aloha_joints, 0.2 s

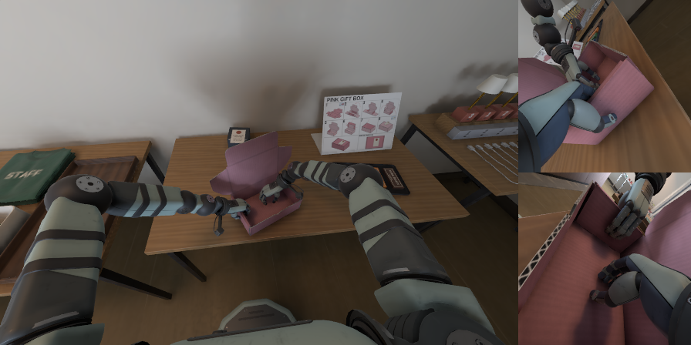R joints 86 15 34 52 -5 -48 -100, 550 -105 815, -7 2 -100, -2 100 2, 24, tips 12 22 104, 18 58 105, 3 59 105, -11 58 102. L joints 95 22 40 95 -1 3 -86, 485 22 838, 4 -8 -100, -40 91 -9, 16, tips 13 -29 103, 17 -58 105, 4 -58 105, -11 -58 102. Torso joints 789. Base. Camera 132 -9 1519, 64 -7 -76, -11 -99 0
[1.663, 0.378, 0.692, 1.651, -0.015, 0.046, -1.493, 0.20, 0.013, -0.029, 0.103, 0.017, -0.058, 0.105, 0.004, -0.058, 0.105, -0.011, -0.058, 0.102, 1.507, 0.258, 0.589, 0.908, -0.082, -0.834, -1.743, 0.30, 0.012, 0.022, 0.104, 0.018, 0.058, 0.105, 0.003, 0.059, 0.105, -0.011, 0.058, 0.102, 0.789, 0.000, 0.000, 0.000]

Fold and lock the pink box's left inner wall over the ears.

[1.678, 0.386, 0.692, 1.667, -0.009, 0.046, -1.489, 0.00, 0.016, -0.054, 0.091, 0.017, -0.036, 0.097, 0.004, -0.048, 0.102, -0.011, -0.054, 0.101, 1.492, 0.255, 0.587, 0.893, -0.081, -0.839, -1.745, 0.32, 0.011, 0.019, 0.104, 0.018, 0.058, 0.105, 0.003, 0.057, 0.106, -0.011, 0.058, 0.102, 0.789, 0.000, 0.000, 0.000]
